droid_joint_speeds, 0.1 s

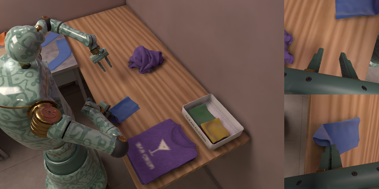R joints 64 36 -105 133 42 -91 21, 344 -58 875, 49 29 -82, 76 31 56, 3. L joints 85 68 -98 115 101 -53 -28, 459 235 952, 26 -45 -85, -97 -12 -23, 40. Torso joints 357. Base. Camera 191 -871 1984, 27 58 -77, 89 -45 -3

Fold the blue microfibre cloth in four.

[0.55, -0.15, 0.05, -0.30, 1.02, 0.36, -0.36, 1.00, 0.01, 0.01, 0.00, 0.01, 0.01, -0.01, 0.01, 0.64, -0.005, 0.000, 0.000, 0.00]
